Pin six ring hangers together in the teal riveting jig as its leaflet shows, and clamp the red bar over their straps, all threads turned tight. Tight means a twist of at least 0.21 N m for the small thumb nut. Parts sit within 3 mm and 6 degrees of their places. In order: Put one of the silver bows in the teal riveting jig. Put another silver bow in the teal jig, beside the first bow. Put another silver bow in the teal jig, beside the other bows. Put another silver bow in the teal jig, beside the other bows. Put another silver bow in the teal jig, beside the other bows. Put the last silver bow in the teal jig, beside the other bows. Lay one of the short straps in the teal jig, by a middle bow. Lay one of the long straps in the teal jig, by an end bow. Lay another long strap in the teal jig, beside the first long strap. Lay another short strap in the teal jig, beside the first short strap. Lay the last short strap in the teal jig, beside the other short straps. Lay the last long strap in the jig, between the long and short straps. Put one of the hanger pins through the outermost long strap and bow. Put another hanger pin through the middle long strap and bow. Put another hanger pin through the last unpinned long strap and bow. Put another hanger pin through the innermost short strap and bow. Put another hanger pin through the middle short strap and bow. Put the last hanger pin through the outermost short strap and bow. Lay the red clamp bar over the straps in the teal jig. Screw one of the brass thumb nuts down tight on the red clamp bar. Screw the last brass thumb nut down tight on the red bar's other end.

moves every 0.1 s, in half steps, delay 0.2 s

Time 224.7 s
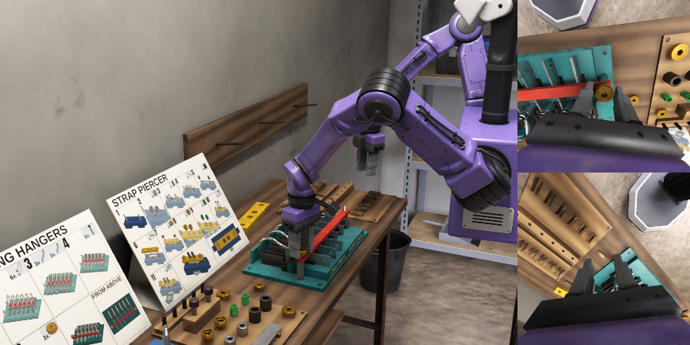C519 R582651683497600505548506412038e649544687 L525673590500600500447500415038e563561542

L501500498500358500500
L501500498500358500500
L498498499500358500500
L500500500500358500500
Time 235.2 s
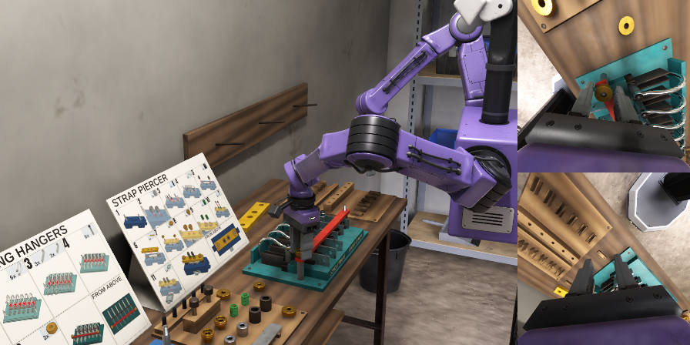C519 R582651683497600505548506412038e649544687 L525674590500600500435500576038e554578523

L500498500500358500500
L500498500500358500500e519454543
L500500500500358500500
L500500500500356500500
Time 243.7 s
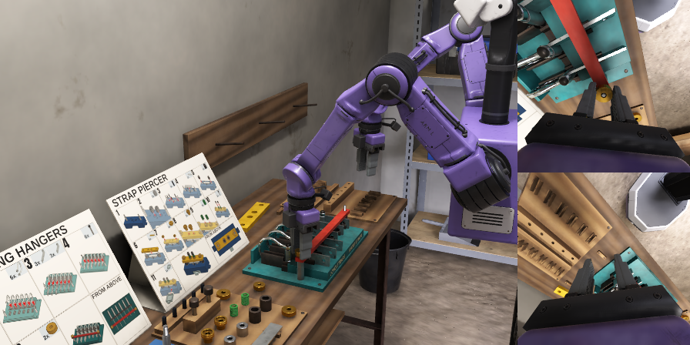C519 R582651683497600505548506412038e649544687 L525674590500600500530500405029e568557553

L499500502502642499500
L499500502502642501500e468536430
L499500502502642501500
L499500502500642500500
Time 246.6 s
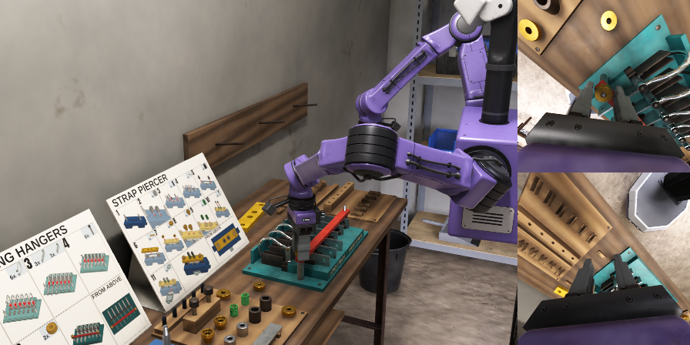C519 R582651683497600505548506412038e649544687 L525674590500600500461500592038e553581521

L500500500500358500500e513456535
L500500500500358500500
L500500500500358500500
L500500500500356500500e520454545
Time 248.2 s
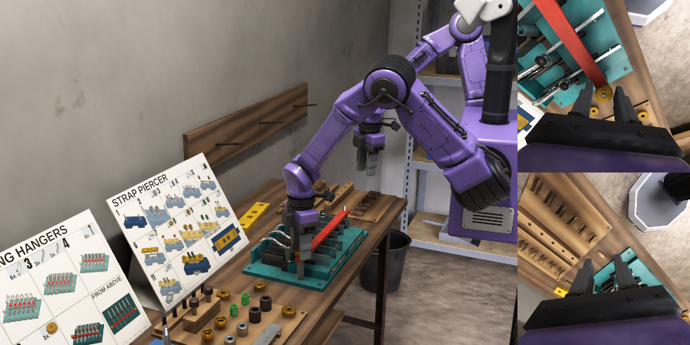C519 R582651683497600505548506412038e649544687 L525674590500600500555500417038e569556557

L501500498500368500500
L500500500500392500486
L500500500500458500500
L500500500500530500500e492500483
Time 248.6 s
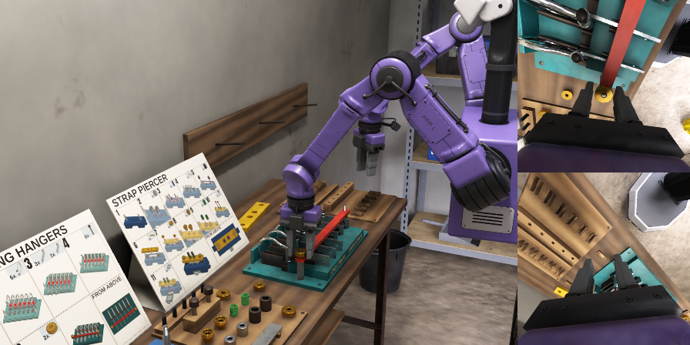C519 R582651683497600505548506412038e649544687 L525674590500600500598500482038e574555566

L500500500500594500500
L500500500500626500500
L501500498500638500500
L500500500500642500500e468510432
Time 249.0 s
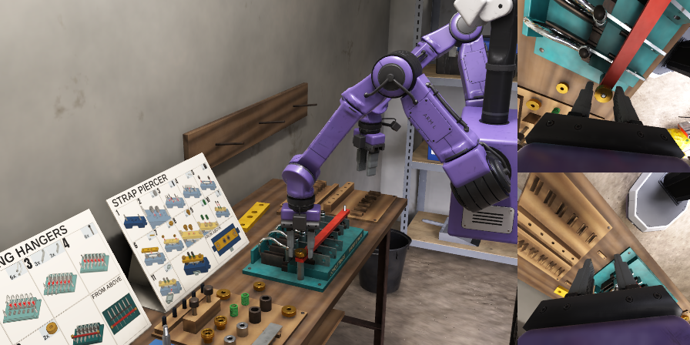C519 R582651683497600505548506412038e649544687 L525674590500600500594500466029e572556562

L498500499500642500493
L498500499500644500504
L498500499501642498500
L498500499501642498500e465528429
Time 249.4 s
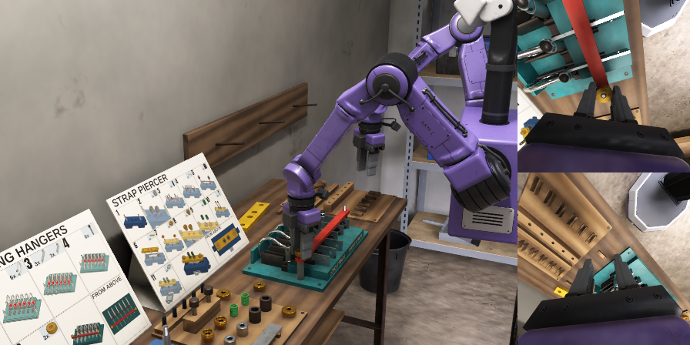C519 R582651683497600505548506412038e649544687 L525674590500600499539500408029e567557552

L498500501501642498500
L498500501501644498500
L499500502502644499500e470542433
L499500502502642499500
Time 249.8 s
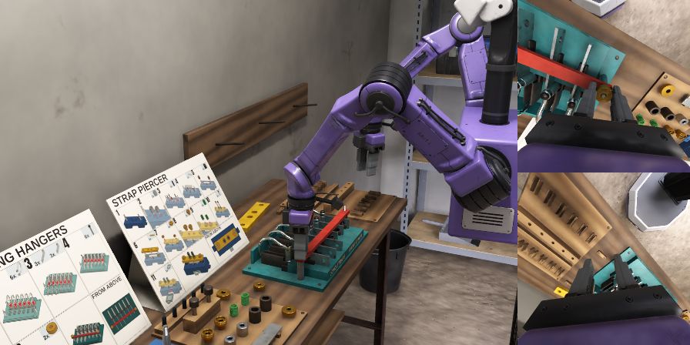C519 R582651683497600505548506412038e649544687 L525674590500600499459499409029e562562541

L499500502502642499500e473548436
L499500502502642501500
L499500502500644500500e476552447
L499500502500644500500
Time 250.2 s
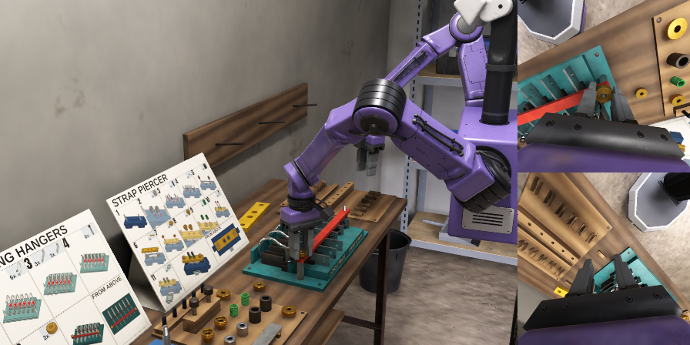C519 R582651683497600505548506412038e649544687 L525674590500600499405500469029e557569531

L501500502501644498500
L501500502501640498500e485548464
L501500498500458500500
L501500498499410502500
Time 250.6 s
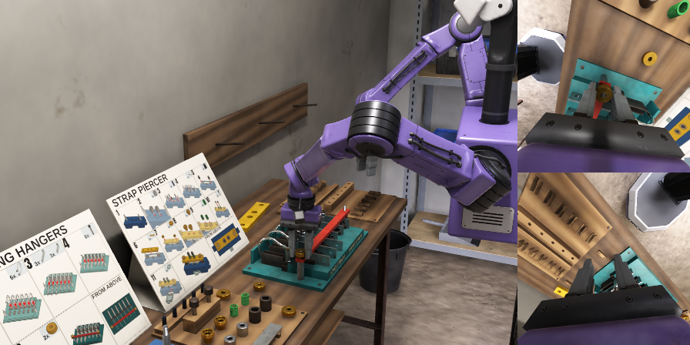C519 R582651683497600505548506412038e649544687 L525674590500600500413500549030e554577524

hold
hold
hold
L501500498500516500490
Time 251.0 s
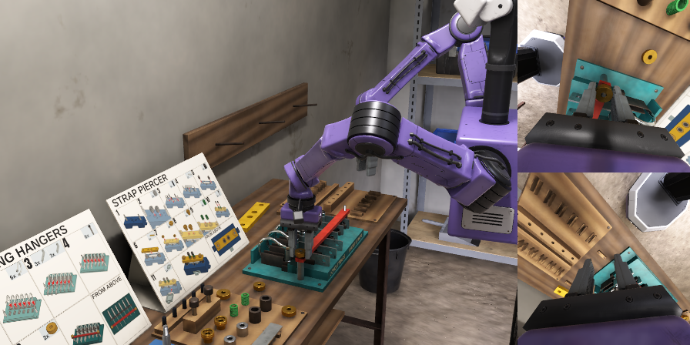C519 R582651684497600505548506412038e649544687 L525674590500600499403500524029e556574527

L501500498500538500500
L500500500500560500500
L500500500500572500500e492526479
L500500500500576500500
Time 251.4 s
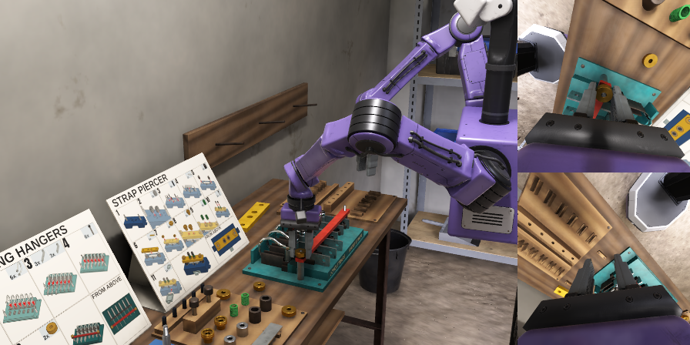C519 R582651683497600505548506412038e649544687 L525674590500600499406500533030e555575525

L500500500500576500500
L500500500500572500500
L502500501500562500500
L502500501500544500500
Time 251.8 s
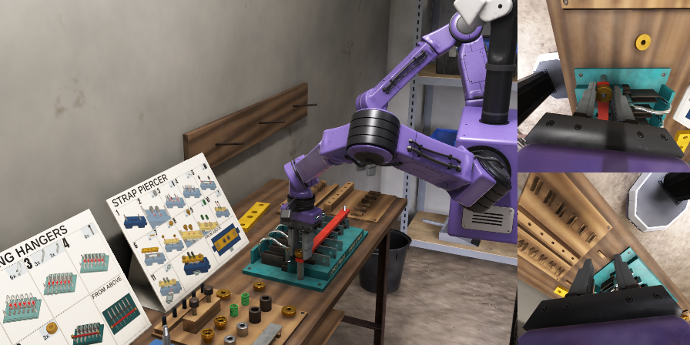C519 R582651683497600505548506412038e649544687 L525674590500600500428500570029e554579522

L502500501
hold
hold
hold
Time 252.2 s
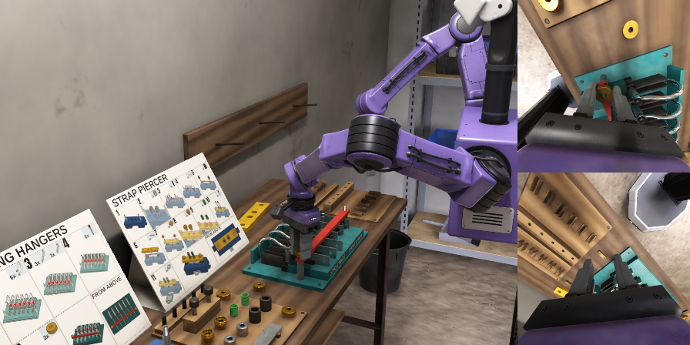C519 R582651683497600505548506412038e649544687 L525674590499600500446500584029e554580521

R513498520e526522554 L500500500500502500517
R525498541e556556614 L500500500500498500500
R540500562e587610672 L500500500500480500500e501500498
R545502574e603664687 L501498502500460500500
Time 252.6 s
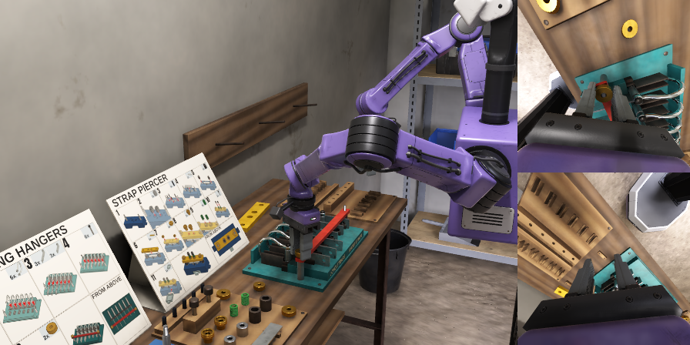C519 R583651685498600505548505412038e652547694 L525674590499600500446500584046e554580522

R546502578e605712673 L501498502500442500500
R545500580 L500498500500428500500
R547498581 L500500500500418500500
R547500583 L499500498500408500500
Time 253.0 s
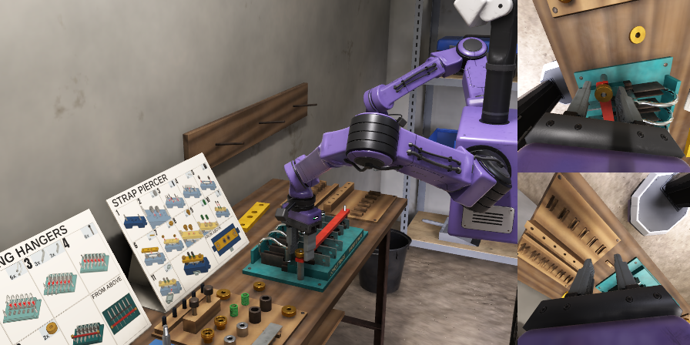C519 R591651698497600504548505412038e670578723 L525674590500600500425500566046e554579523

R547502581e549712512 L500500500500394500500e510466528
R545502574e536652492 L500500500501384502500
R537502557e529590486 L500500500502386501500
R527500537e518540489 L501494498500402500500
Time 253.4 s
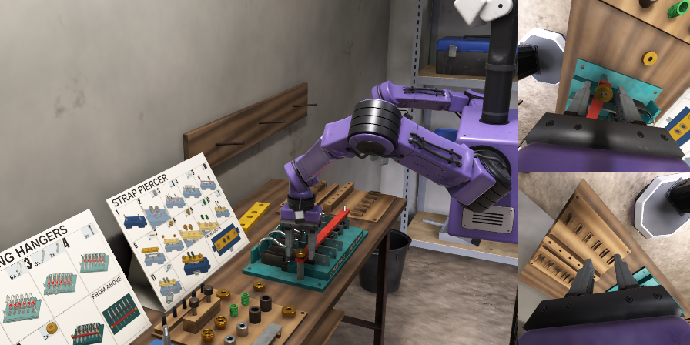C519 R598651711496600504548505412038e679616729 L525674590499600500401499513046e556573527

R513498519e512510495 L501470498500438500500
R506500508e502498499 L495450496500466500500
Re502494501 L483440495500476500500
L468446488500472500500
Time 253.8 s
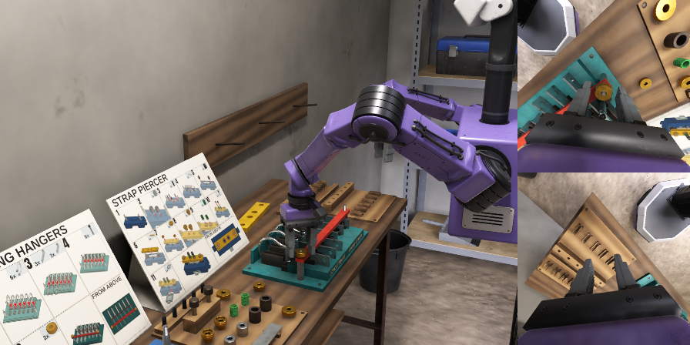C519 R602651716497600505548505412038e682621727 L525671590499600500405499469046e559567530

R500498500 L454464486500462500500
L446484484500456500500
L444496484500454500500
L442500483500452500500
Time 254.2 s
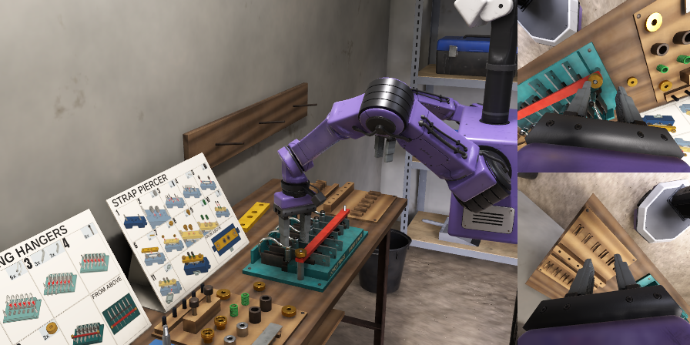C519 R602651716497600505548506412038e682621727 L519663588499600500413499451046e561565530

L444500484500452500500
L442500483500452500500
L444500484500454500500
L444508484502454501500
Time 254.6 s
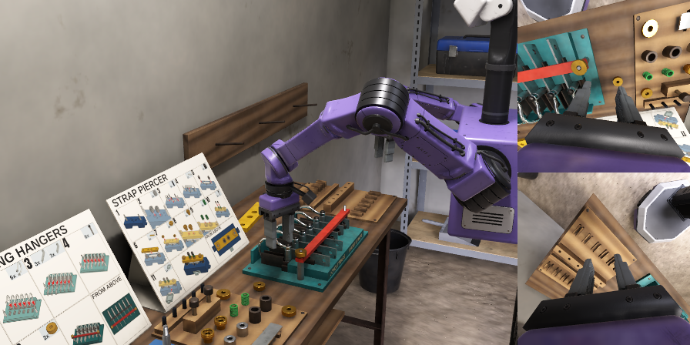C519 R602651716497600505548506412038e682621727 L509664585500600500430500429046e559566533

L449534483502458501500e477530516
L456560487502464501500e470540518
L472578490500476500500e468544518
L485578495e474538517
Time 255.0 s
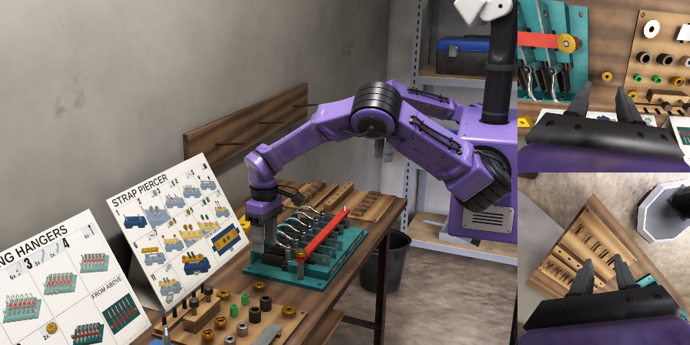C519 R602651716497600505548506412038e682621727 L500668583500600500450500414046e556570536

L494560498e481530513
L500540500e490520507
L500518500
hold
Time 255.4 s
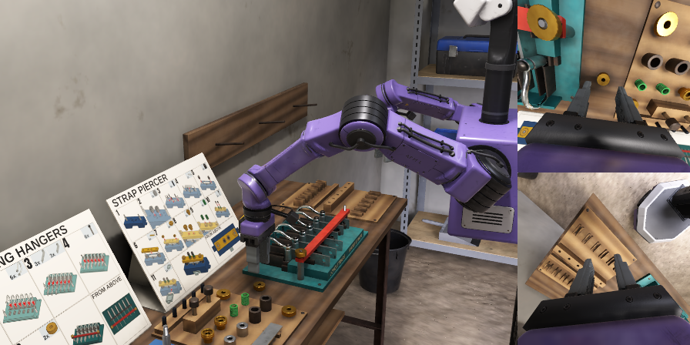C519 R602651716497600505548506412038e682621727 L498679582500600500455500411046e552576539

L500502500
L500502500
hold
hold
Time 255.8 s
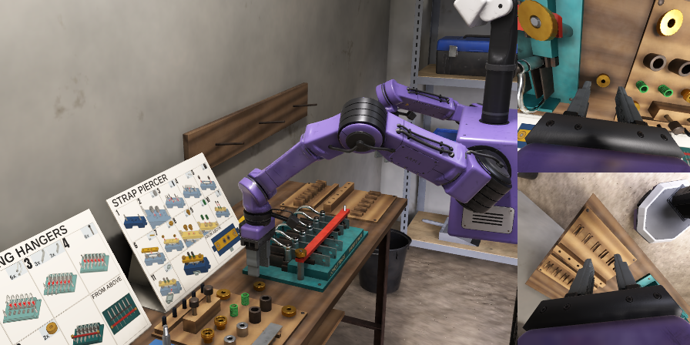C519 R602651716497600505548506412038e682621727 L498680582500600500454500411046e552577539

hold
L500518500
L500538500
L500556500
L499560502
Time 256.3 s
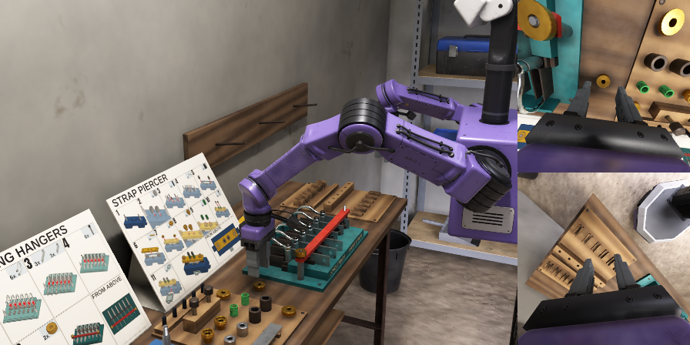C519 R602651716497600505548506412038e682621727 L498682582500600500454500411046e551578539

L499550502
L501538502
hold
L500510500
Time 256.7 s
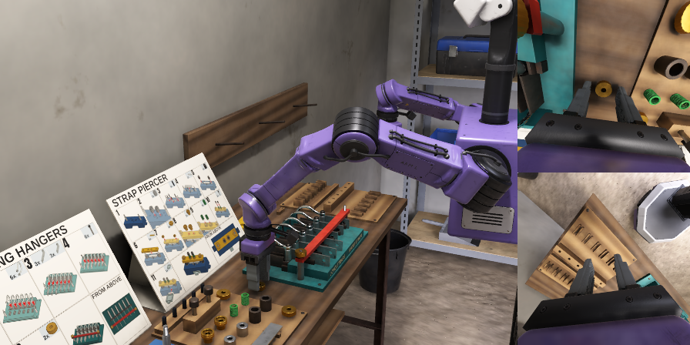C519 R602651716497600505548506412038e682621727 L498691582500600500454500411046e549583542

hold
L501502498500500500473
hold
hold
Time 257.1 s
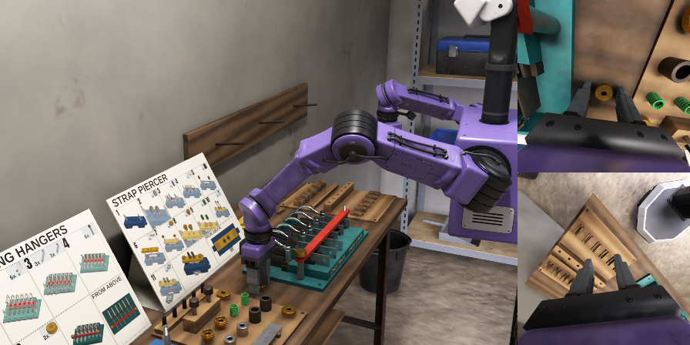C519 R602651716497600505548506412038e682621727 L498693582500600500454500411041e548583542

L500498500
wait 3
L500476500
L500448500
L500416500e521456479
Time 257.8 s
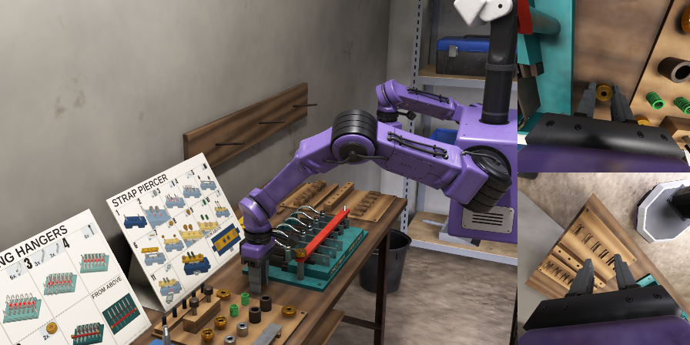C519 R602651716497600505548506412038e682621727 L498692582500600500454500411029e549583542

L501396502e528448477
L511386512500502500500e531444480
L521384527498506499500e534442489
L544406555498514499500e533448508
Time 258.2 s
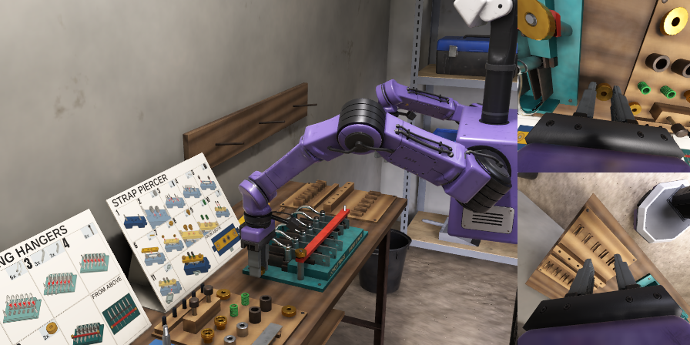C519 R602651716497600505548506412038e682621727 L499677583499600500454500411029e553575539

L564436581498522499500
L581468601501528498500
L585488608501530498500
L588496611501532498500
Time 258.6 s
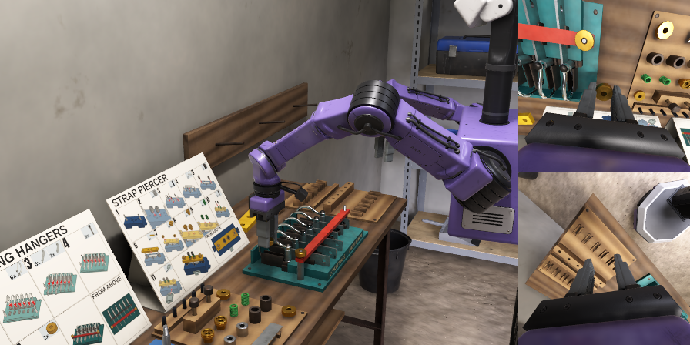C519 R602651716497600505548506412038e682621727 L508664594499600500445499416029e558567542

L588500611500532500500e510490564
L590500612500530500500e510496564
L588500611500530500500
L588500611501530498500
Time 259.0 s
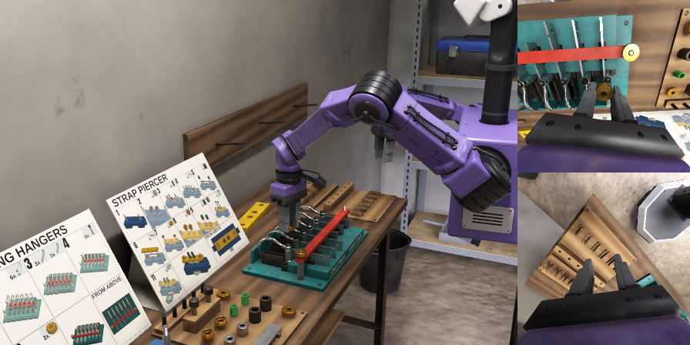C519 R602651716497600505548506412038e682621727 L522664613500600499431499428029e560565552

L588500611502530499500
L588500611502530499500
L588500611502530501500
L588500611500532500500e523520578
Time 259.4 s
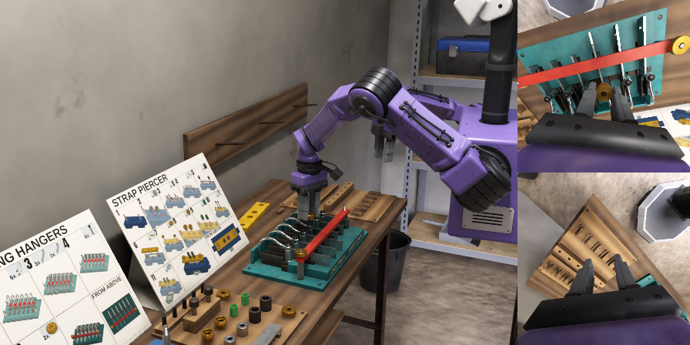C519 R602651716497600505548506412038e682621727 L537664632500600500419500441029e563565565

L588500611500530500500e523526578
L587500609500530500500
L582500603502528501500
L567510584502524501500
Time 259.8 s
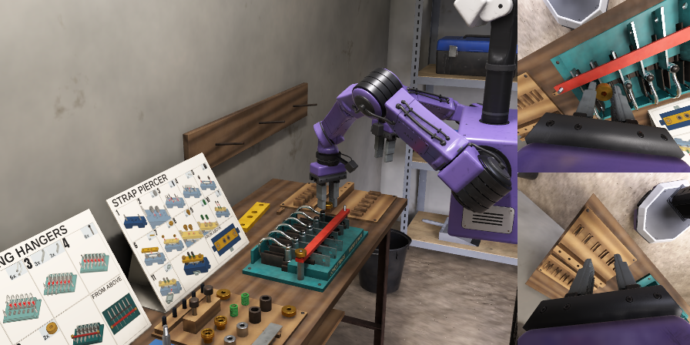C519 R602651716497600505548506412038e682621727 L551664650500600499410499456029e567569578

L549518560502518501500
L532522539e504530530
L518518524502506499500e494526515
L512512516501504498500e491522508
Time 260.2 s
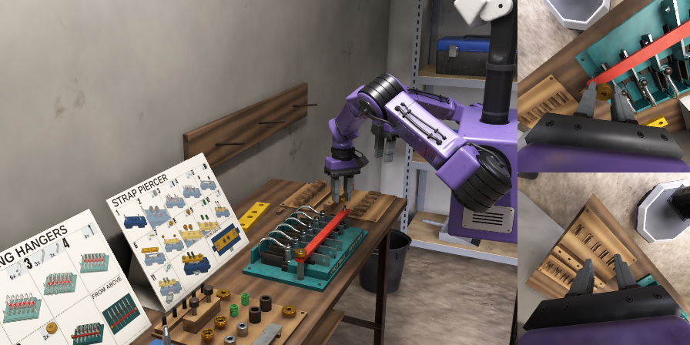C519 R602651716497600505548506412038e682621727 L561666663499600499406499467029e571574588

L507506510e493516504
L505504506500502500500e495510503
L503502503e496506501
hold
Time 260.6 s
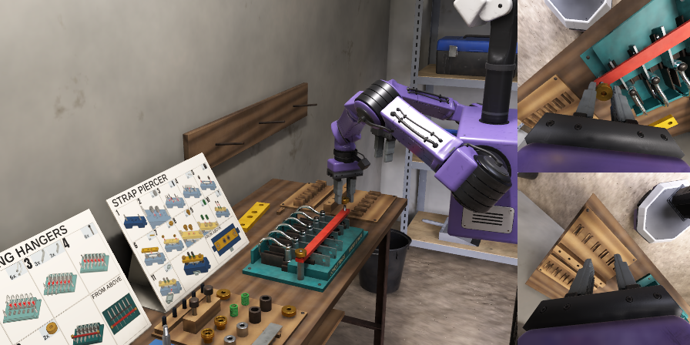C519 R602651716497600505548506412038e682621727 L563668665500600500405500469029e570577589

hold
hold
L502502501
L502506501
L502508501
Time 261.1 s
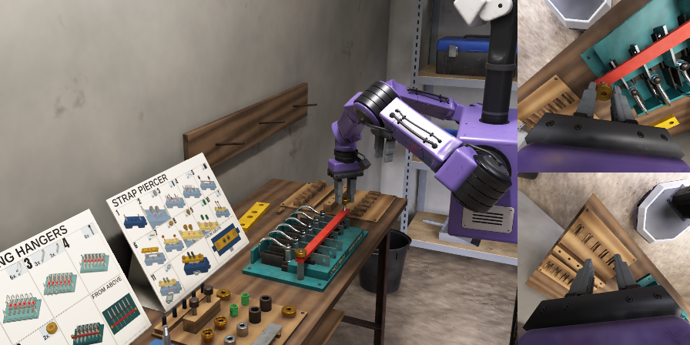C519 R602651716497600505548506412038e682621727 L563668665500600500405500469029e569578589

L500508500
L500506500
L500506500
L500506500
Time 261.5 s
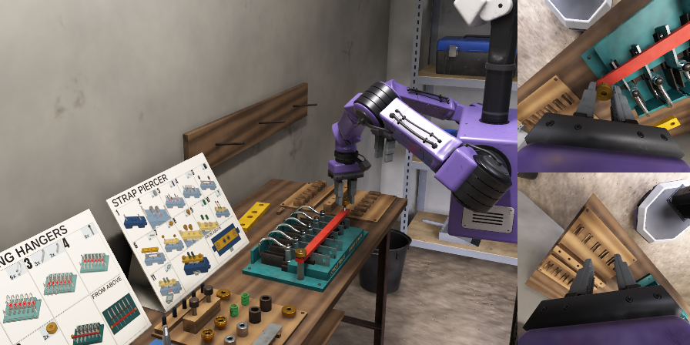C519 R602651716497600505548506412038e682621727 L563669665500600500405500469029e569578590

L500506500e492510498
hold
hold
hold
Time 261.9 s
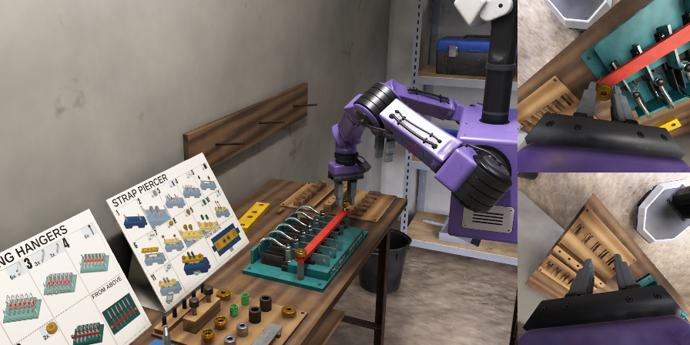C519 R602651716497600505548506412038e682621727 L563670665500600500405500469029e569579590

hold
L500506500
L500510500
L501514498
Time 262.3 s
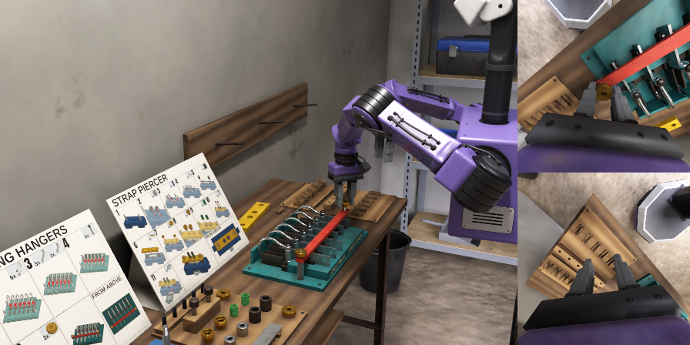C519 R602651716497600505548506412038e682621727 L563670665500600500405500469029e569580589

L501512498500506500504
L501508498500534500500
L500504500502568501500
L500504500500604500500e470530487
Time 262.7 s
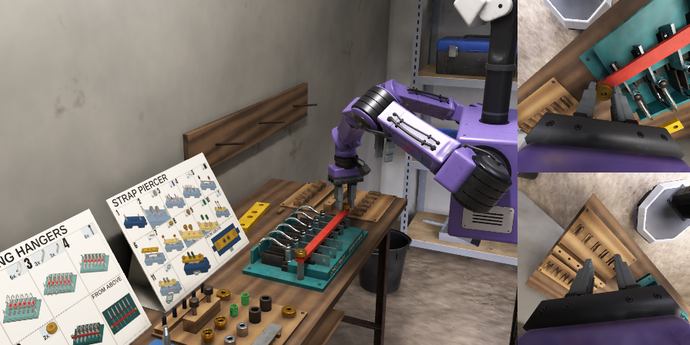C519 R602651716497600505548506412038e682621727 L563672665500600500404500473029e568581590

L500504500500626500500
L500504500500638500500
L500504500500642500500e467546484
L500504500500644500500
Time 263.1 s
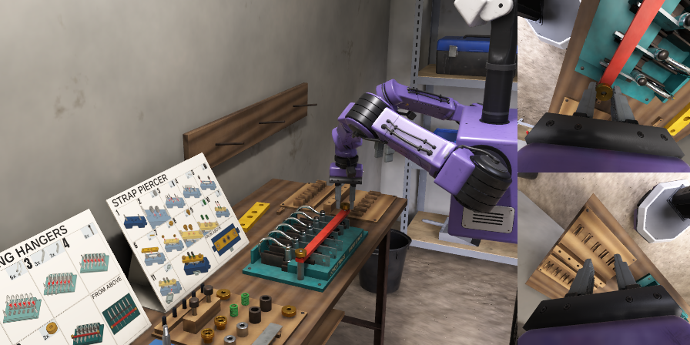C519 R602651716497600505548506412038e682621727 L564672665500600500407500537029e563586587

L500504500500644500500
L500504500500644500500e474552488
L500504500500644500500
L499504502500644500500
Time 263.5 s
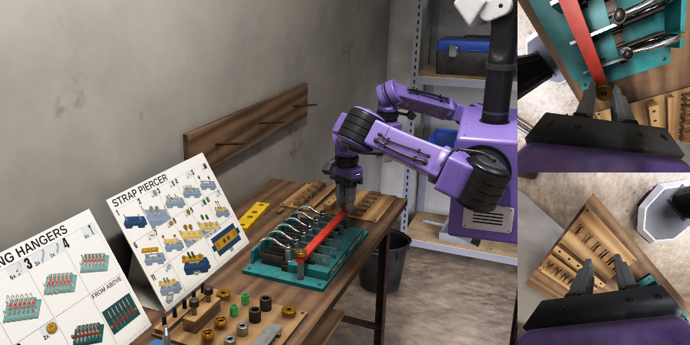C519 R602651716497600505548506412038e682621727 L564672665500600500464500593029e559593585

L499504502500644500500e484548491
L499504502500642500500
L499504502500640500500e487552494
L499504502500632500500
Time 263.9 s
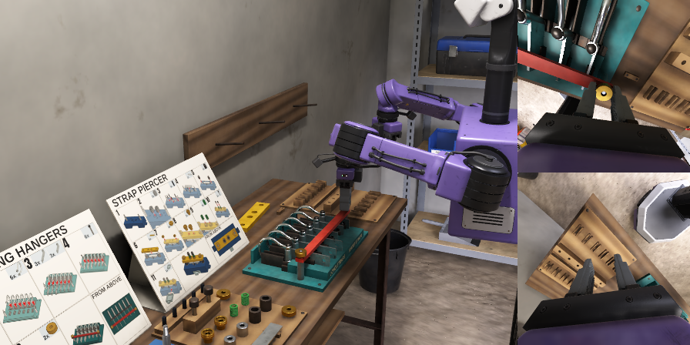C519 R602651716497600505548506412038e682621727 L564673665499600500544500590029e556600583

L499502502500616500500
L499502502501578498500
hold
L499502502500514500500
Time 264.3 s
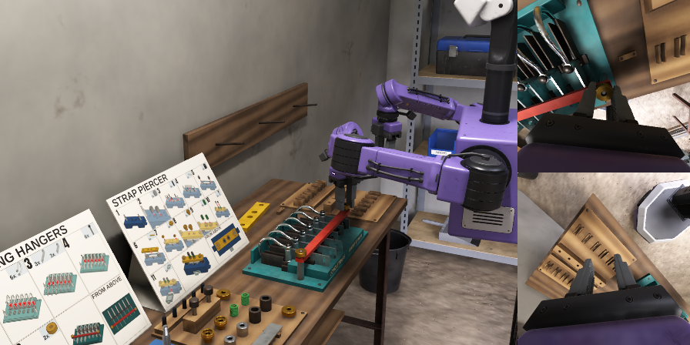C519 R602651716497600505548506412038e682621727 L564673665499600500591500542029e554606582

L499502504500504500500
hold
hold
hold
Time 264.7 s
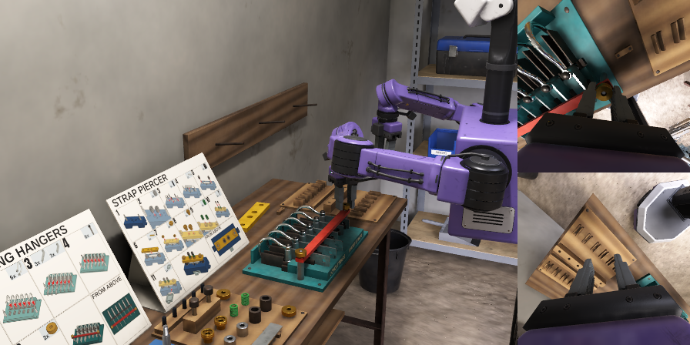C519 R602651716497600505548506412038e682621727 L564673665500600500593500536029e554607582

L499500502
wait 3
L499502502500466500510
L499502504500430500509
L499504502500392500500e507470506
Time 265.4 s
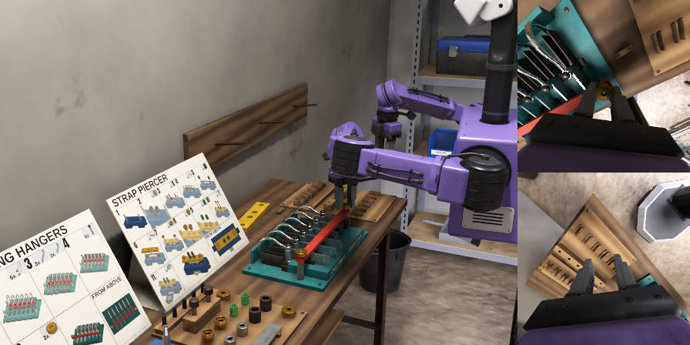C519 R602651716497600505548506412038e682621727 L564673665500600500593500537029e554606582

L499500502500372500500
L501500498502360501500e509460505
L500498500502358501500
L500500500500356500500e515458506
